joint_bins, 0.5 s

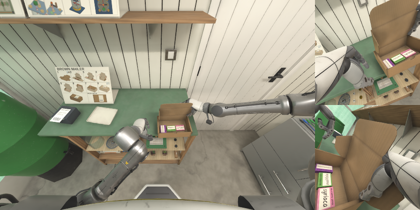R joints 66 68 -99 115 114 14 -37, 599 -173 120, 28 41 -87, 49 71 50, 57, tips 11 1 134, 16 101 135, 7 47 81, -11 43 71. L joints 1 13 -45 134 -14 -86 52, 448 56 112, 11 -26 -96, -99 -3 -10, 19, tips 15 -26 134, 17 -76 135, 7 -47 80, -11 -44 71. Torso joints 858. Base. Head 0 48. Camera 132 -1 695, 67 0 -74, 0 -100 0

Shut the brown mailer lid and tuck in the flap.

130 128 127 129 131 129 126 140 128 127 128 128 128 128 128 128 128 128 128 128 168 90 73 75 83 80 160 48 128 128 128 128 128 128 128 128 128 128 128 128 127 128 128 128 128 128
